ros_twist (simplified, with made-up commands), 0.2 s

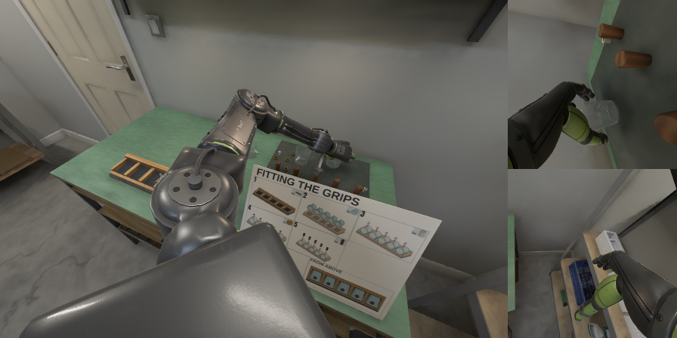R 506 -189 505, 0 0 -100, 100 0 0, 96, tips 15 -12 123, 21 106 124, 4 106 125, -13 107 122, -28 104 102. L 623 477 65, 42 52 -74, -78 62 -1, 80, tips 15 1 124, 24 -94 125, 6 -95 125, -10 -40 66, -21 -39 60. Base. Head 66 46. Camera 56 75 615, 28 63 -72, 91 -41 0

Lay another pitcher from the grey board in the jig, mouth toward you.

right_twist: {linear: {x: 0.000, y: 0.000, z: 0.000}, angular: {x: 0.00, y: 0.00, z: 0.00}}
right_gripper: {position: 0.096}
right_thumb: {thumb_x: 0.000, thumb_y: 0.000, thumb_z: 0.000}
right_index: {index_x: 0.000, index_y: 0.000, index_z: 0.000}
right_middle: {middle_x: 0.000, middle_y: 0.000, middle_z: 0.000}
right_ring: {ring_x: 0.000, ring_y: 0.000, ring_z: 0.000}
right_little: {little_x: 0.000, little_y: 0.000, little_z: 0.000}
left_twist: {linear: {x: 0.000, y: 0.000, z: 0.000}, angular: {x: 0.00, y: 0.00, z: 0.00}}
left_gripper: {position: 0.066}
left_thumb: {thumb_x: -0.001, thumb_y: -0.043, thumb_z: 0.001}
left_index: {index_x: 0.000, index_y: 0.050, index_z: 0.000}
left_middle: {middle_x: 0.000, middle_y: 0.047, middle_z: -0.002}
left_ring: {ring_x: 0.000, ring_y: 0.000, ring_z: 0.000}
left_little: {little_x: 0.000, little_y: 0.000, little_z: 0.000}
cmd_vel: {linear: {x: 0.000, y: 0.000}, angular: {z: 0.00}}
head: {pan: 0.00, tilt: 0.00}
